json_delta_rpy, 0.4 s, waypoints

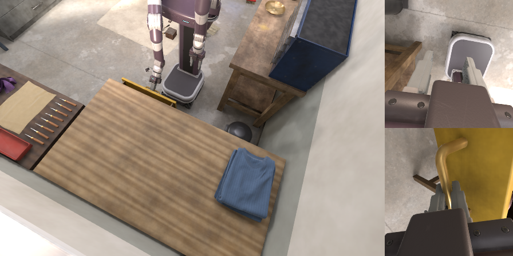R 524 -23 703, 65 -1 -76, 76 1 65, 12. L 308 231 913, 11 2 -99, -1 -100 -2, 49. Base. Camera 1114 518 1884, -35 -10 -93, -43 90 7

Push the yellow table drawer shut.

{"right": {"position": {"x": 41.1, "y": 0.7, "z": 0.0}, "rotation": {"roll": 0.4, "pitch": 0.6, "yaw": 0.0}, "grip": 0.08}, "left": {"position": {"x": 1.0, "y": 0.7, "z": -0.6}, "rotation": {"roll": 0.0, "pitch": 0.1, "yaw": 0.0}}, "base": {"forward": 0.1, "left": 0.0, "turn_left": 0.0}}
